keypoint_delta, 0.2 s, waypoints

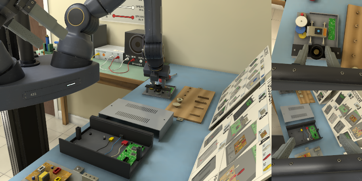R -180 91 490, 66 67 35, 67 -30 -68, 110. L 124 394 1042, 19 84 50, 94 0 -35, 40. Base. Camera 454, 2 38 92, 100 -4 0

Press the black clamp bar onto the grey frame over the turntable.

R500500500501500499501500499 L500487500500502498500502498 B500500500
